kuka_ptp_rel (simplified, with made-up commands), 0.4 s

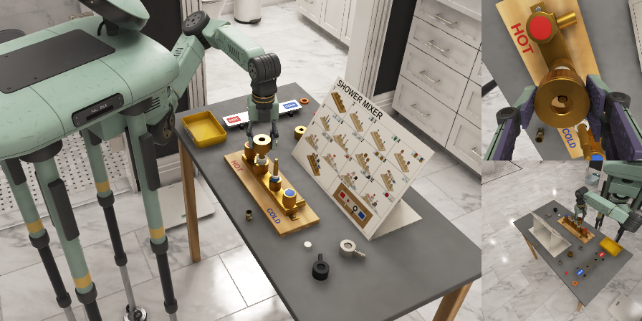R joints -27 111 66 130 59 93 -157, 451 -230 152, 0 0 -100, 75 -66 0, 51. Torso joints 618. Base. Camera -396 -980 1022, 55 54 -64, 70 -71 0

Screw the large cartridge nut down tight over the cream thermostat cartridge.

PTP_REL {A1 -0.02, A2 -0.44, A3 1.66, A4 0.97, A5 1.36, A6 -1.27, A7 -0.18}
GRIP(42.1)
